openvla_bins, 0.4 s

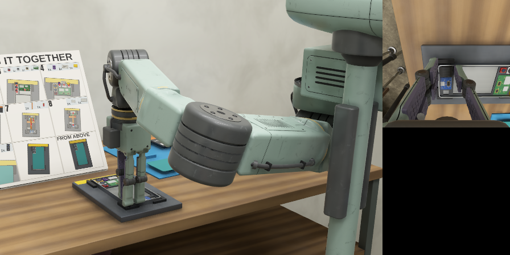R -123 126 1197, -3 96 28, -57 -24 78, 27. Base. Camera 477, 3 -97 -26

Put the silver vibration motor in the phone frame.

141 104 145 126 144 134 50 128 128 128
